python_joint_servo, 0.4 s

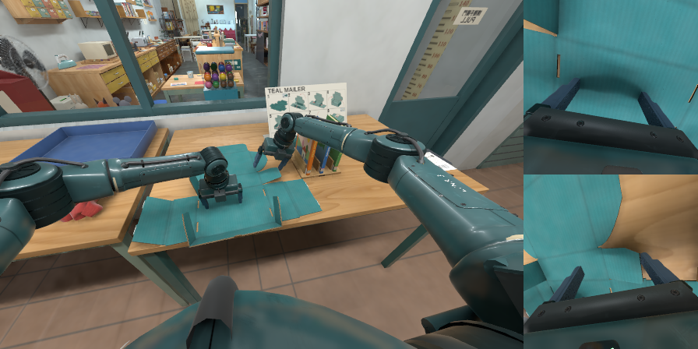R joints 81 23 -88 48 98 -66 21, 652 -154 54, 17 32 -93, 4 -95 -32, 102. L joints 84 15 -103 79 77 -71 70, 527 36 16, 18 0 -98, 2 -100 0, 105. Torso joints 337. Base. Head -11 41. Camera 110 -18 493, 74 -15 -66, -20 -98 0
right.servo_j([1.407, 0.396, -1.532, 0.839, 1.712, -1.156, 0.374])
right.gripper.move(0.102)
left.servo_j([1.473, 0.263, -1.791, 1.386, 1.351, -1.246, 1.213])
left.gripper.move(0.105)
torso.move(0.337)
base.move(0.000, 0.000, 0.000)
head.move(-0.199, 0.719)

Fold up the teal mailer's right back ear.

right.servo_j([1.477, 0.375, -1.549, 0.871, 1.773, -1.182, 0.427])
right.gripper.move(0.100)
left.servo_j([1.455, 0.259, -1.797, 1.372, 1.344, -1.225, 1.205])
torso.move(0.335)
base.move(0.000, 0.000, 0.001)
head.move(-0.198, 0.719)
